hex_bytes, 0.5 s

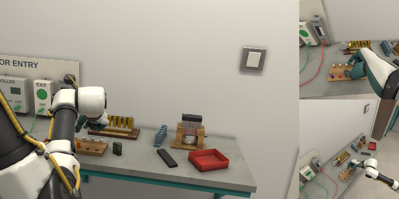R -202 354 779, -53 80 28, 46 0 89, 12, tips 15 28 124, 15 66 126, 7 43 74, -10 41 66, -21 39 59. Base. Camera 441, 2 29 96, 100 -7 0

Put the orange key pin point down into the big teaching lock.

6BC7619A17FA80880AE04800800800800800800800800800800800800800800800800800800
